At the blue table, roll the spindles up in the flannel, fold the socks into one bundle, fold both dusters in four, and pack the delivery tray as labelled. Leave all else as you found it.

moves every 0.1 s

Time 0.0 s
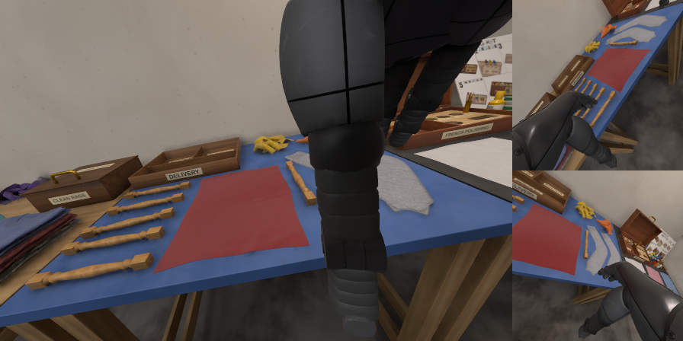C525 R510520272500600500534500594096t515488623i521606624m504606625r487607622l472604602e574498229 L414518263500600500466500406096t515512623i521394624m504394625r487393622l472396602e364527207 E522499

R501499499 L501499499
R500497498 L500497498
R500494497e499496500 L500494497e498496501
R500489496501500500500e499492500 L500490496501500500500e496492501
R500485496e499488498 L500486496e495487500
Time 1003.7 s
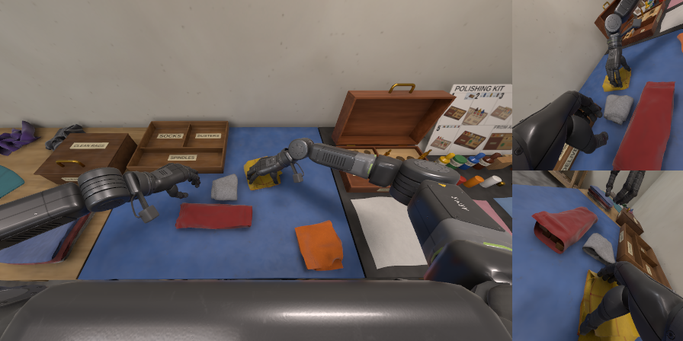C555 R508652341492600500400492500093t514493624i521601625m503601625r488601622l472599605e595585298 L447621314510599513440517422029t515475624i521431625m504431625r487431621l473429609e364567243 E500554

R500496500
R499493500t501503501
R499490500t501500500
R501487500t500497499
R503485500500502501500
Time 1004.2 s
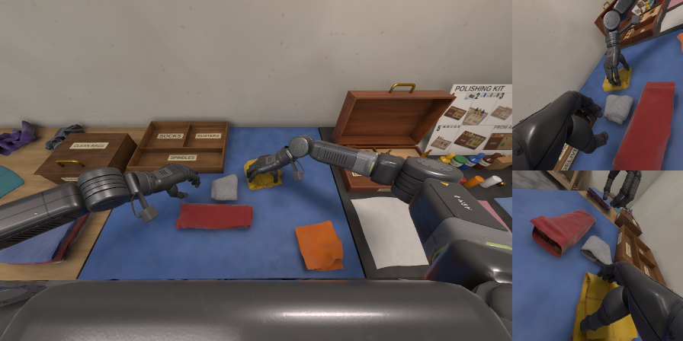C555 R507649341492600500400492500090t515496625i521601625m503600625r488601622l472599605e595584298 L447621314510599513440517422029t515475624i521431625m504431625r487431621l473429609e365567243 E500554

R506484501500503502500
R510482503500503503500
R514480505500504503500t500499500
R517478505500504503500
R518478505500503503500
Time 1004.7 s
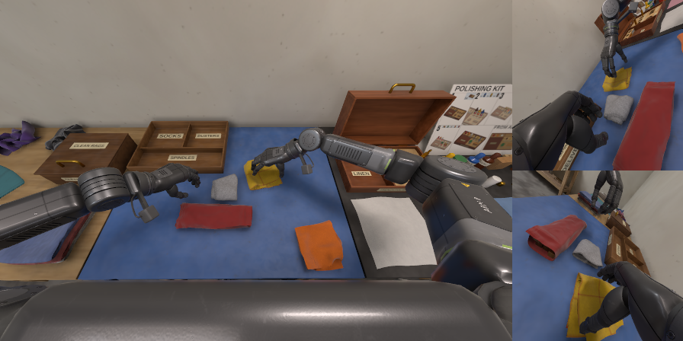C555 R512640342488599501401488506093t515493624i521601625m503600625r488601622l472599605e602580296 L447621314510599513440517422029t515475624i521431625m504431625r487431621l473429609e364567243 E500554

R512485503500502502500
hold
hold
R500500500
hold
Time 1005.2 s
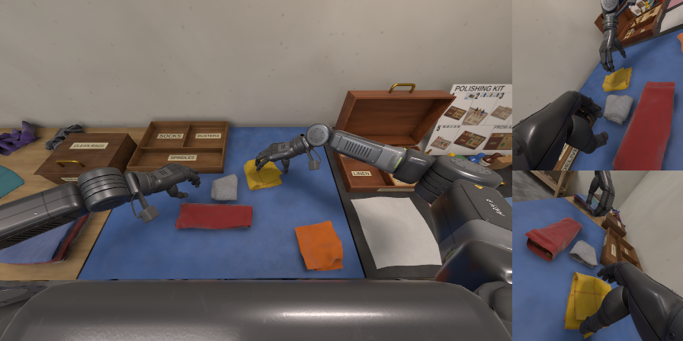C555 R515635344486599501401486509093t515493624i521601625m503600625r488601622l472599605e604579294 L447621314510599513440517422029t515475624i521431625m504431625r487431621l473429609e364567243 E500554

hold
hold
hold
R501500500
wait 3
R498499510500500502500t500505500i500493500m501493500r500495500l500495502e494500505 L521503504502504503500t500506500i500494500m500494500r500494500l499493500
R496500520500500504500t500511500i500488500m501488500r500490500l500490504e488503508 L540507509503507505500t500512500i500488500m500488500r500489500l500491500
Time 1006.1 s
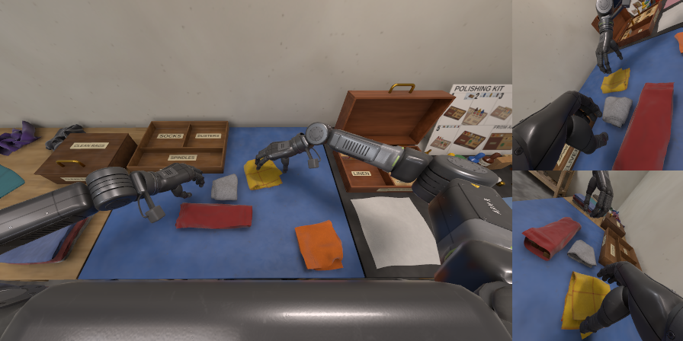C555 R514635347484599501402484509086t515496625i521597625m504597625r488599622l473595607e603579296 L452622316508599515436517425034t515477624i521428625m504428625r487428622l473426609e366571246 E500554

R496500525500500504500t500511500i500487500m500487500r500489500l500488503 L549509512503509506500t500514500i500486500m500486500r500486500l500488500
R496501524500500504500t500510499i500488500m500488500r500489500l500488501 L548509512504509507500
R496500522501500504500t500511499i500487500m500488500r500489500l500492499 L546509511504509507500i500496500l500496500
R496500520501500504500t500512500i500495500m500494500r500489500 L543509510504509506500l500497500
R495500519501500504500t500505500i500495500m500495500r500495500l499500499 L542510510504509506500
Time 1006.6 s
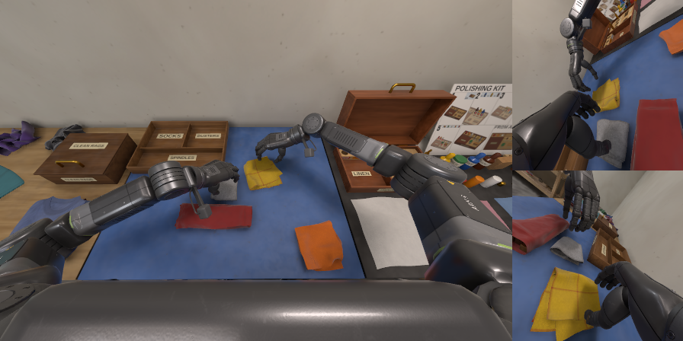C555 R511636359477597501403477508052t515513624i521580625m504580625r488581622l473579609e595583299 L476628322499598520423512437058t515490624i521417625m504417625r487416621l473415609e385598265 E500554

R494501517501500504500t500504500i500497500m500497500r500495500l499500500 L541511510504509506500e537519531
R494501516501500505500t500499500i500499500m500500501 L541511511505509506500
R494502517501500505500t500506500i500497500m500499500 L541511512506508505500
R493504517501500505500t500501500i500499500m500499500 L542512512506508505500
R492504516500501505500t500505500i500497500 L541512513505508505500
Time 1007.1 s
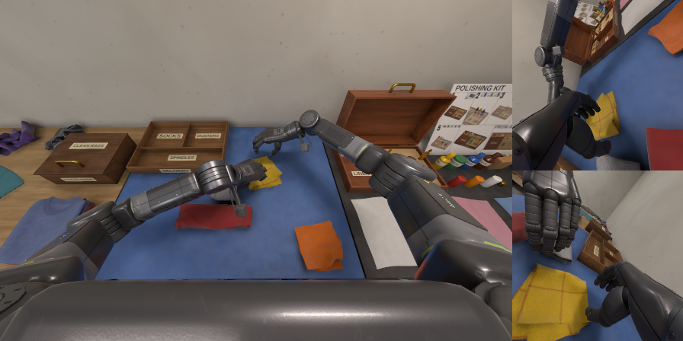C555 R507638368468595502406468508045t515517624i521576625m504578625r488578622l472579609e585586302 L498634329493595529413508451058t515490624i521417625m504417625r487416621l473414609e405607280 E500554

R491505514500501505500t500499500i501500500 L539513513505509504500
R493506513501500505500 L534513512506508504500
R495506510501500505500t500499500i500501500 L525514509506508505500
R496507506501500505500 L519514506505508504500
R498508502 L512514505503505502500
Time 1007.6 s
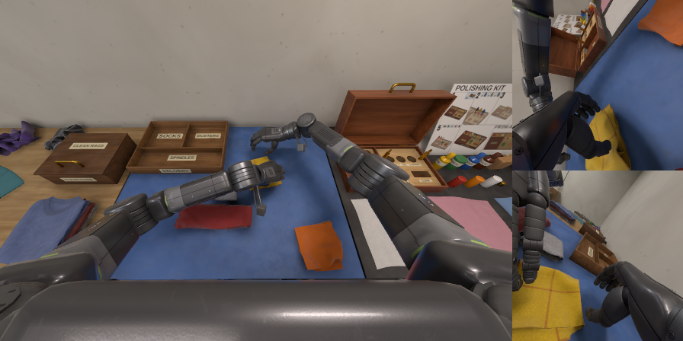C555 R504641374460592503409460508045t515517624i521576625m504577625r488578622l472579609e573589304 L512641335490592538407504464058t515490624i521417625m504416625r487416621l473414609e420609287 E500554

R499508501 L507514504
R500508500 L504513503
R499510499 L502513502501500500500
R500511499 L501514501
R500510500 L501513501
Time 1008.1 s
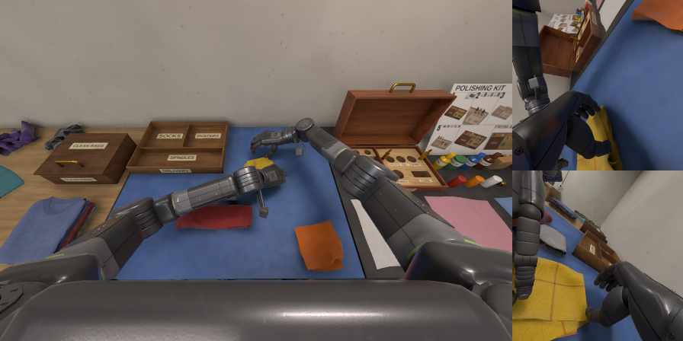C555 R504647374459591503409459508045t515517624i521577625m504577625r488578622l472579609e569591304 L514650337490591540406504466058t515490624i521417625m504416625r487416621l473414609e423611285 E500554

R500506500 L501507500
hold
hold
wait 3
R499498498 L498499499
hold
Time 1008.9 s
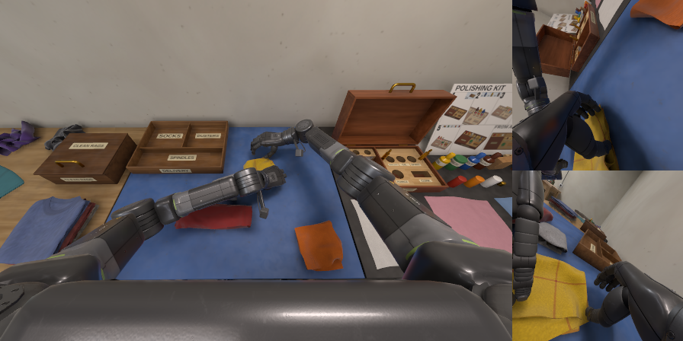C555 R504649374459591503409459508045t515517624i521577625m504577625r488578622l472579609e567591304 L514651337490591540406504466058t515490624i521417625m504416625r487416621l473414609e423611285 E500554

hold
hold
R500500499 L500500500
R500501498 L500501500
R499502498 L500502499
R499502498 L499502499
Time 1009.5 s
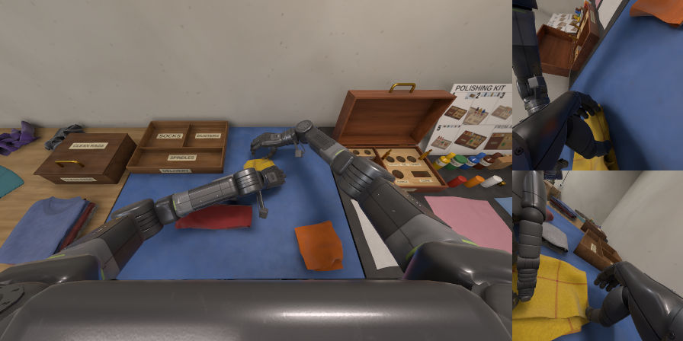C555 R504649374459591503409459508045t515517624i521577625m504577625r488578622l472579609e567592304 L514652337490591540406504466058t515490624i521417625m504416625r487416621l473414609e423612285 E500554

L499501499
R500500498
hold
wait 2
R502500498
R504500498t500498501
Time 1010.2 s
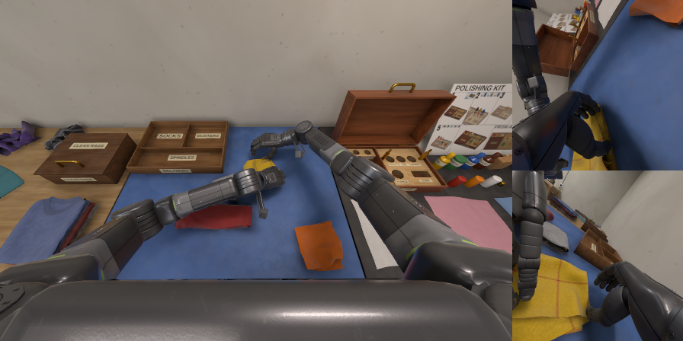C555 R504650374460591503409459508044t515518624i521577625m504577625r488578622l472579609e567592304 L514653337490591540406504466058t515489624i521417625m504416625r487416621l473414609e423612285 E500554

R505500497
R506499497
R506500497t500496500
R505500497 Lt500501500
R505500497t501495500e506498500 Lt500501501i500500501
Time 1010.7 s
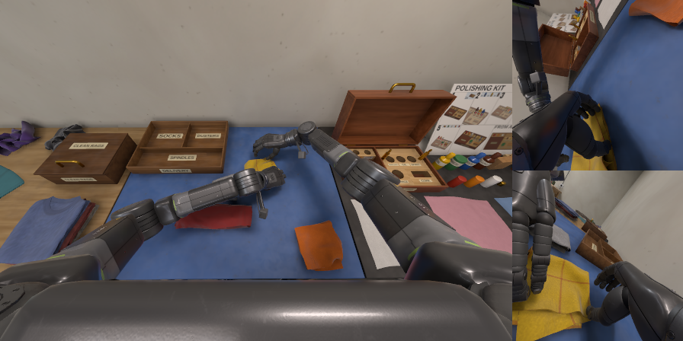C555 R507650373459591503409459508043t515519624i521577625m504577625r488578622l472579609e570593303 L514653337490591540406504466058t515489624i521417625m504416625r487416621l473414609e423612285 E500554

R506500497
R506500498
R505500498t501495500 Li500499500r500502500l500501500
R504500498 Lt501495499i500502499m500501500r500505500l500505500
Lt501488499i500505499m500503500
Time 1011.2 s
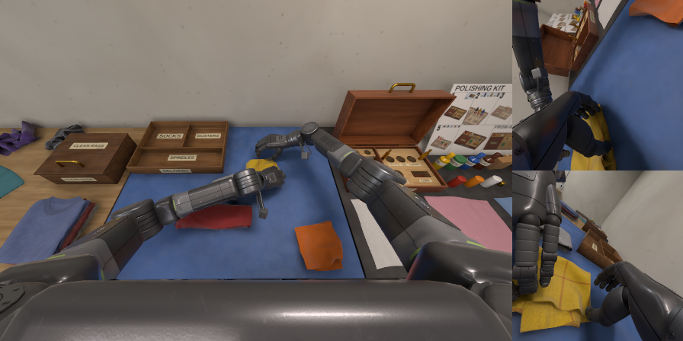C555 R510650372459591503409459508045t515517624i521577625m504577625r488578622l472579609e573592303 L514653337490591540406504466058t514490625i521417626m504417625r487418622l473416609e423612285 E500554

Rt500495501 Lt502482497i500509499m500505499
Lt501487498m500506499r500504500l500504500
Lt501494499i500506500m500506500r500506500l500506500
Lt500500501m500505500r500507500l500507500
Lt500502501r500506500l499506500
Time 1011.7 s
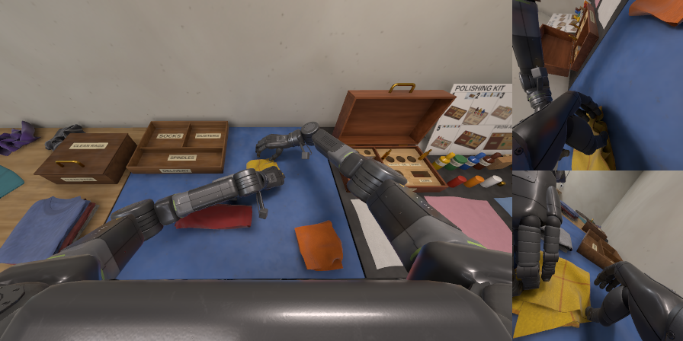C555 R510650372459591503409459508045t516517625i521577625m504577625r488578622l472579609e573592303 L514653338490591540406504466035t516475623i521426625m504424625r487426622l473425609e423612285 E500554

Rt499495500 Lt499503501m500503500r500505500l499504500
Lr500504500l500503500
Li500501500l500502500
Ll500502500
R500500499 L500499499t500502500r500501500
R500496500 L500495499
